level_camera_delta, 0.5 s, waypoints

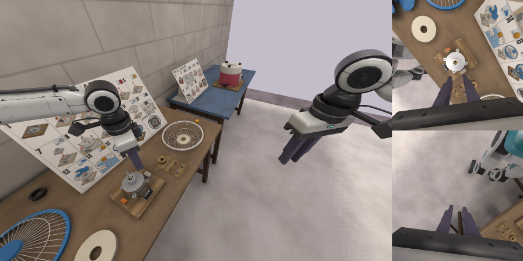R 288 339 238, 0 100 0, -98 0 -21, 28. L -209 404 265, -1 100 -1, -57 0 82, 33. Base. Camera 568, 0 68 73, 100 0 0

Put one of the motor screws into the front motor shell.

R500500500 L581598563501536499490 B500500500
